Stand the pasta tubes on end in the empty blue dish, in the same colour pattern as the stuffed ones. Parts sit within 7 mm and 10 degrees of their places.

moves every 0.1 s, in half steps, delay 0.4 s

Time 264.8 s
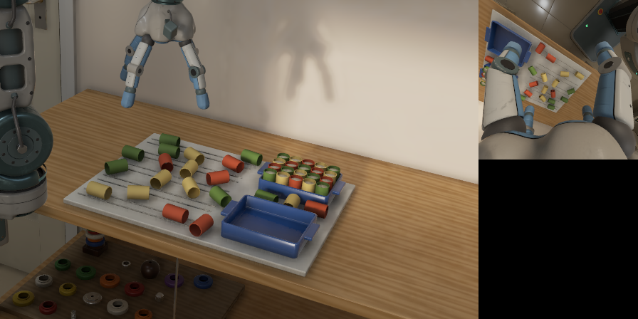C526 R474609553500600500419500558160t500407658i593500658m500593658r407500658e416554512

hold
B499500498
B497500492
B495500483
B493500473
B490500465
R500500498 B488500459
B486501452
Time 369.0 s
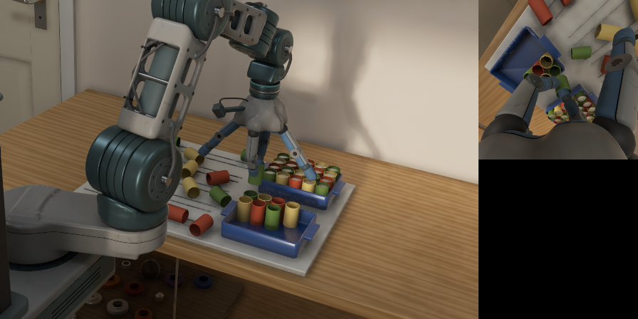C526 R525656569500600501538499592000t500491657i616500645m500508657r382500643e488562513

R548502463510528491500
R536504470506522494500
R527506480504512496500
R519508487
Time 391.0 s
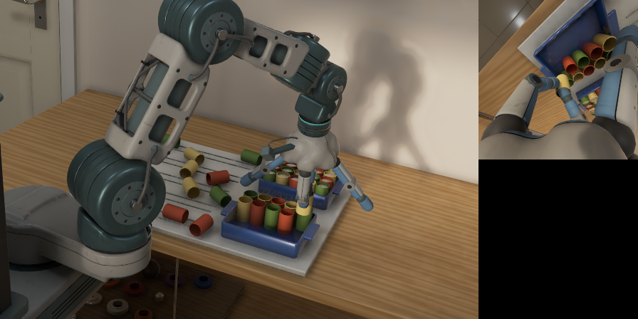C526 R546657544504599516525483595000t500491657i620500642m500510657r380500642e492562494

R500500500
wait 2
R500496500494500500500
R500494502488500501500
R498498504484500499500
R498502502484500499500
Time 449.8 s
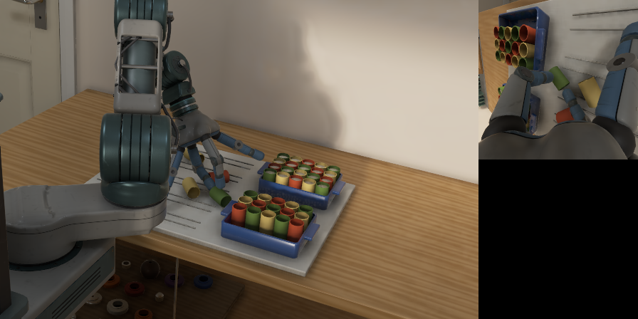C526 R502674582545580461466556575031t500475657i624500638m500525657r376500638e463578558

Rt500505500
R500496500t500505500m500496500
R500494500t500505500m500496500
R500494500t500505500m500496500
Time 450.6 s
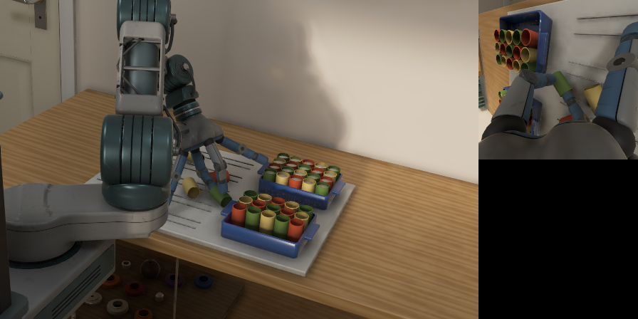C526 R504674580545580461466556575017t500483658i624500638m500519657r376500638e464578556

R500496498t500506500m500495500
R500494500t500502498m500497498
R500490500t500501498i498500502r502500502
R500482500t500502498i497500503m500495498r503500503
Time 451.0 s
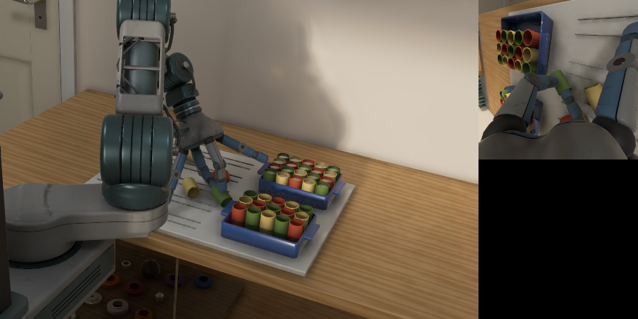C526 R504673580545580461466556575007t500489658i624500638m500515657r376500638e464577555

R500474500t500503499
R502470496502498502500t500503500i497500502r503500502
R503468490504494506500
R507470478511490509500i498500501r502500501
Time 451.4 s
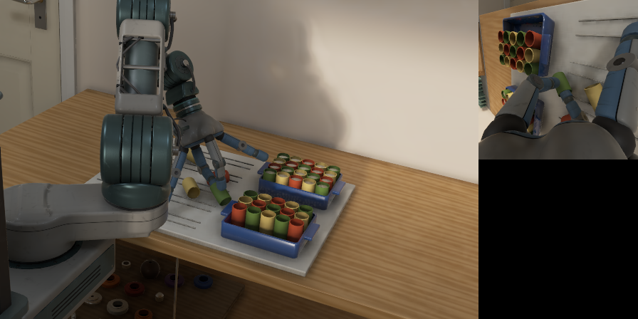C526 R504671580545580461466556575002t500491657i623500639m500513656r377500639e464576555

R512476467517484515500i496500503r504500503
R516478459519480519500i497500503r503500503
R515478453519478521500
R515480451519478523500
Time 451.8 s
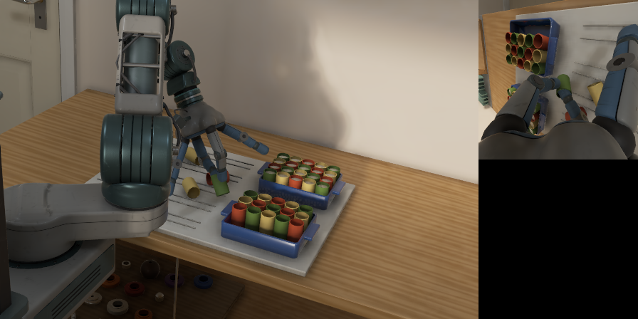C526 R504665578544582464462553576000t500493657i619500642m500511657r381500642e466570547

R517482449519478523500
R519484449519478523500i501500499r499500499
R517486451519478525500e512486393
R519488449518478527500
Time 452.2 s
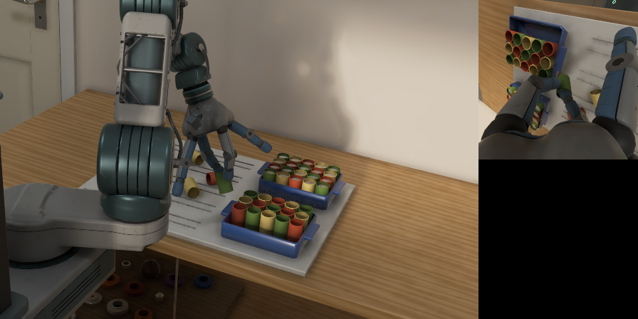C526 R507660570536592483444536575000t500493657i617500644m500511657r383500644e471560522

R521488449516478527500i499500501r501500500
R521490451516478527500
R519494451514478527500
R520498455511480525500i502500499r501500501
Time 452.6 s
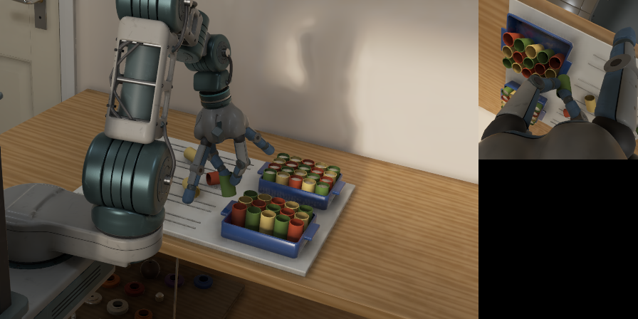C526 R510658559521598501428515568000t500493657i617500644m500511657r383500644e474557499

R516504463509484522500
R511508473505490514500
R507510484502494508500
hold
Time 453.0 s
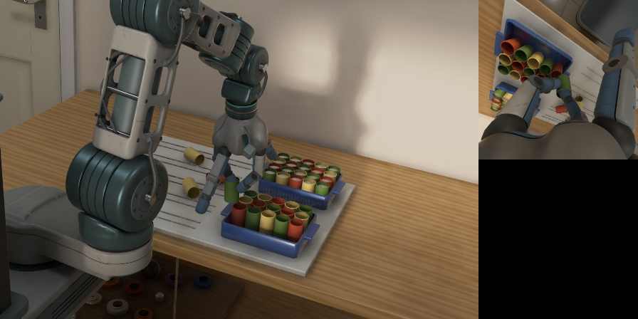C526 R514656549500599513417493555000t500493657i616500645m500511657r384500644e477556489

R502504498
hold
hold
hold
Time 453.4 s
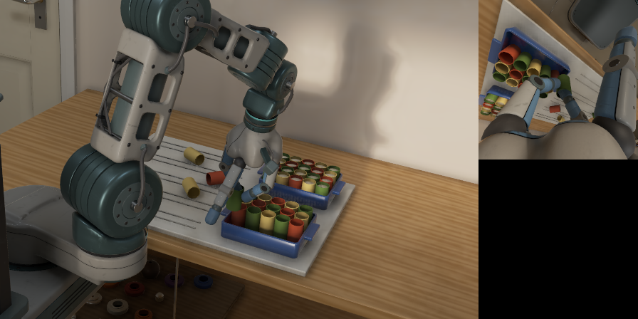C526 R516657544490598517414483548000t500493657i618500643m500511657r385500645e480557488

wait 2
R498504498497500490500
R498508498495502482500
R498510500
R502514502
R504516502
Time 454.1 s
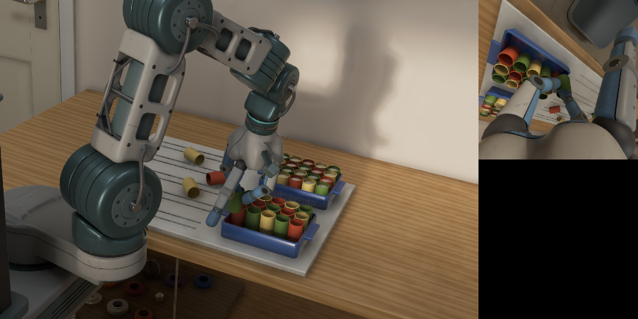C526 R516658544491598517414484549000t500493657i618500643m500511657r385500645e479557487

R502514504500500498500
R500512506
R500512504
R500514502
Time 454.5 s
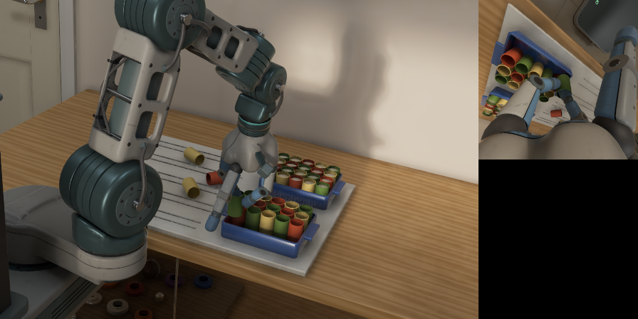C526 R516661544498599515414491549000t500493657i618500643m500511657r385500645e478557488

R500516500
R500520500502500502500
R498522500
R496522500500500502500
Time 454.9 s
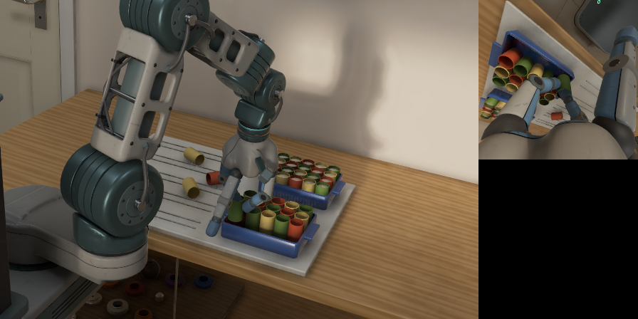C526 R516663545499599515413492549000t500493657i618500643m500511657r385500645e479558490

R494522500500500502500
R496520502
R498514500502500502500i501500499
R500506500t500501500i501500500m500499500
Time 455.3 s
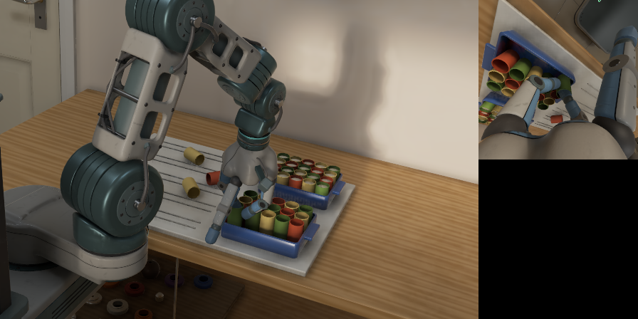C526 R516668545498599515414490549000t500493657i618500643m500511657r385500645e481559492

Rt500499500m500501500
R502496500t500496500m500504500
R504492498t500496500m500504500
Rt500496500r499500500
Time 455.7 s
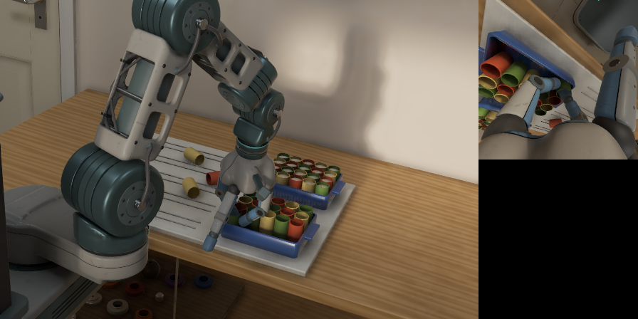C526 R515671545496599516414489549000t500493657i618500643m500511657r385500645e483560493

Rt500496500i503500498m500500501r496500497
Ri504500497m500499500r494500495
Ri504500496m500499500r494500495
R500498500t500499500i503500497r495500496
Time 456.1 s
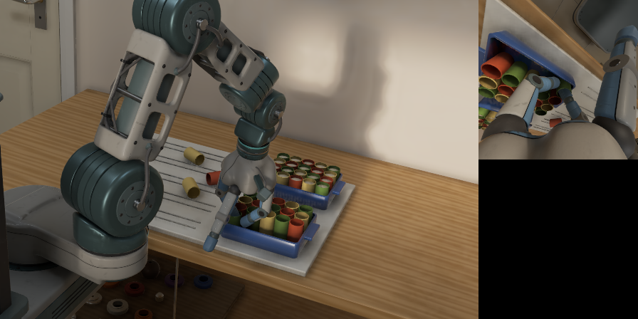C526 R516670544496599516414489549006t500489657i619500643m500515657r385500645e483559492

R500488500i502500498r497500497
R498478502t500494500m500506500r498500498
R496470506498502498500t500489500i501500499m500511500
R493468512494504494500
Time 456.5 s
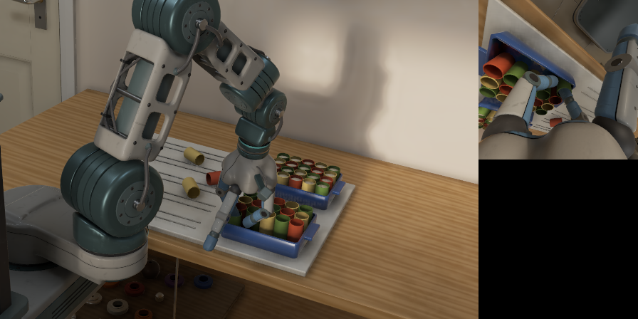C526 R516670544496599516414488549009t500486657i622500640m500514657r379500641e483559492

R483472527489510491500
R474478541485518485500
R465486556483522481500t500499500
R461492564479522481500
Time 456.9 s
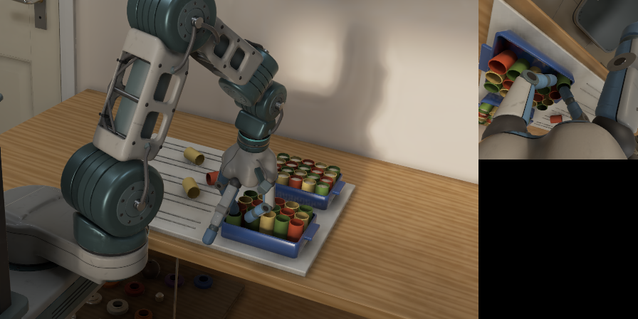C526 R516665545498599515414490550023t500479657i624500639m500521657r377500639e480558491

R462498568477522481500
R460500570477522481500e487520599
R458504570477524481500e484528611
R458506570477524483500e479532621
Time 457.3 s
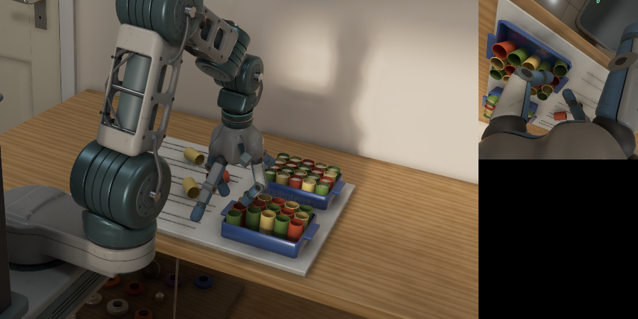C526 R510661555510599504421506562031t500475657i624500638m500525658r376500639e476557501

R460510572475522485500e475540628
R460512570475522485500e467542632
R460514568475522485500e461550638
R462516568475522487500
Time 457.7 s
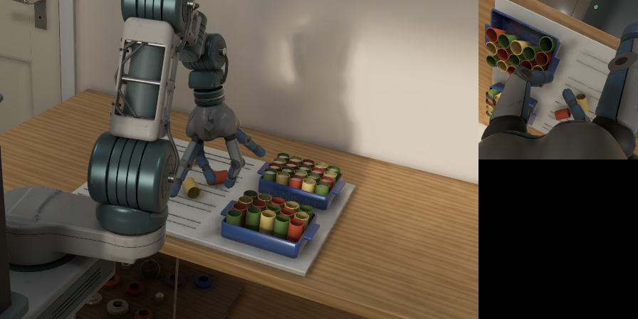C526 R502661569522596484436527572032t500475657i624500638m500525658r376500639e472562524

R469518556477520489500
R474520543481516491500
R482520529488508495500
R491516517494504498500
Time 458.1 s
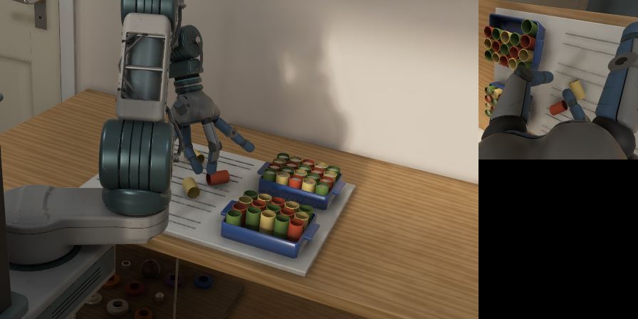C526 R493663584527589462452546575032t500475657i624500638m500525658r376500639e465573554

R498508506
hold
hold
hold
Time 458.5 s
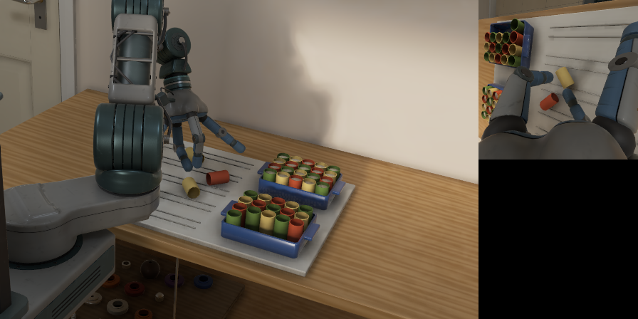C526 R488667592526582449462557573032t500475657i624500638m500525658r376500639e459580571

hold
hold
hold
R500514498
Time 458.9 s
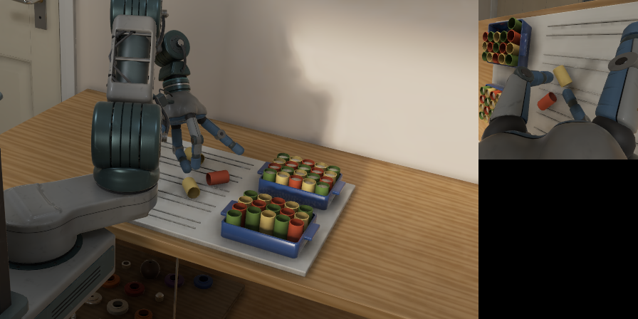C526 R488668592526582449462557573032t500475657i624500638m500525658r376500639e459580571

R502526498500500498500
R504528496
R502524496
R503516490
R503508488
R505502486
